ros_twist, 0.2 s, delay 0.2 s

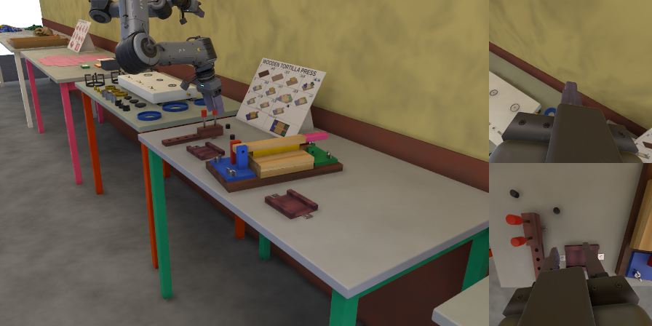R 310 -209 970, 28 6 -96, 21 -98 0, 47. L 535 409 1262, 80 43 -42, 48 -88 0, 0. Base. Camera -355 -1653 1407, 44 81 -38, 88 -48 0

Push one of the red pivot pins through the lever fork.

right_twist: {linear: {x: -0.018, y: 0.089, z: 0.000}, angular: {x: 0.14, y: -0.47, z: 0.30}}
right_gripper: {position: 0.038}
left_twist: {linear: {x: 0.000, y: 0.000, z: 0.000}, angular: {x: 0.00, y: 0.00, z: 0.00}}
left_gripper: {position: 0.000}
cmd_vel: {linear: {x: 0.000, y: 0.002}, angular: {z: 0.00}}
